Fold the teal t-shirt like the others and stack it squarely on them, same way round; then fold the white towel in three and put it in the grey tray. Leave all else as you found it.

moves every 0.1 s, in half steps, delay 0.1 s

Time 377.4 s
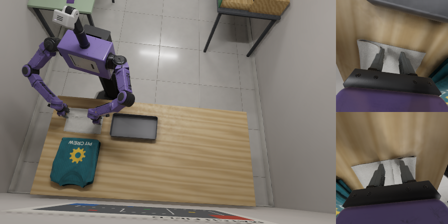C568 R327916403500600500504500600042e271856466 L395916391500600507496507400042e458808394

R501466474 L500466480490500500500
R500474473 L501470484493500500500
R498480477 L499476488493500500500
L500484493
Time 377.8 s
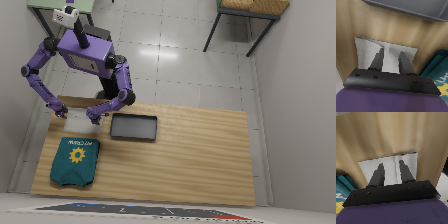C568 R327911400500600500504500600042e272854463 L395911388500600501497501400042e459804395

hold
hold
L500500500
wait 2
R502502506500500500496
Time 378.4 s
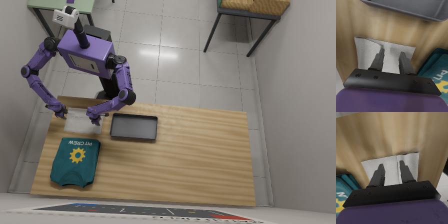C568 R327910399500600500504500600042e272853462 L395910387500600500496500400042e460803395

R502504513
R502508523
R501514532e489508523
R500520537e488512528
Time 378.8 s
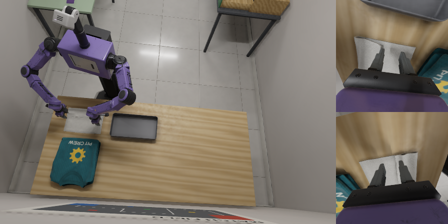C568 R327910400500600500504500600038e271853462 L395910387500600500496500400042e460803395

R501528542
R501532542
R501538539
R501538529
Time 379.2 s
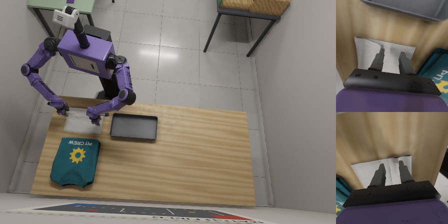C568 R327914406500600500504500600038e270855467 L395910387500600500496500400042e460803395

R501538519
R500532510
R499526506e505512511
R500516503
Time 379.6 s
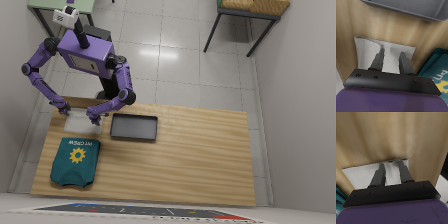C568 R328920410500600501504499600038e269856469 L395910387500600500496500400042e460803395

hold
hold
R500502500
hold
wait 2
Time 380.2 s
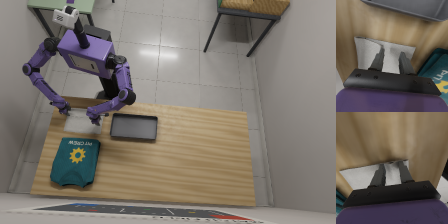C568 R328922410500600501504499600038e270857470 L395910387500600500496500400042e460803395

R500500500500500500497
hold
R500500500500500500497
hold
R500500500500500500497
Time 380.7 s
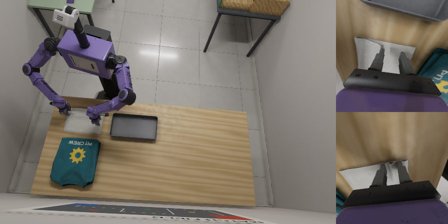C568 R328922410500600501504499600032e270857470 L395910387500600500496500400042e460803395

hold
R500500500500500500497
hold
R500500500500500500497
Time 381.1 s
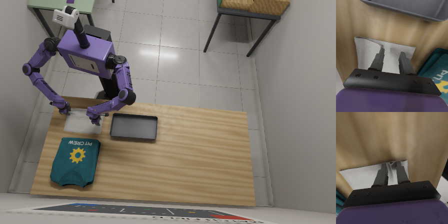C568 R328922410500600501504499600026e270857470 L395910387500600500496500400042e460803395

hold
R500500500500500500497
hold
R500500500500500500497
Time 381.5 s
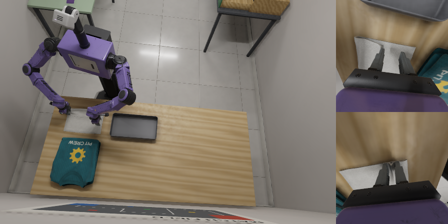C568 R328922410500600501504499600020e270857470 L395910387500600500496500400042e460803395

hold
R500500500500500500497
hold
R500500500500500500497
